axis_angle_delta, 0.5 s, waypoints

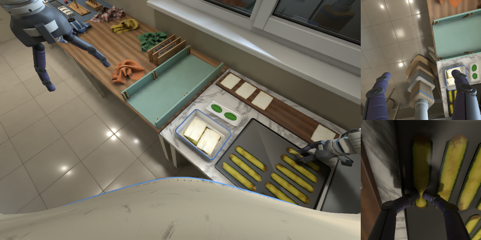R 266 -548 19, 12 13 -98, -73 69 0, 5, tips 0 -11 144, 0 11 144. L 378 269 397, 0 0 -100, 61 -79 0, 126, tips 0 75 146, 0 -74 147. Base. Head 0 60. Camera 83 -2 663, 50 0 -87, 0 -100 0

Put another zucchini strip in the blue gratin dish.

right position: 0.2 0.2 1.1; gripper: 0.0; thumb: 0.0 0.2 0.0; index: 0.0 -0.3 0.0
left position: 0.0 0.0 0.0; rotation: -1.00 0.03 -0.03 0.1
head: 0.0 -0.1
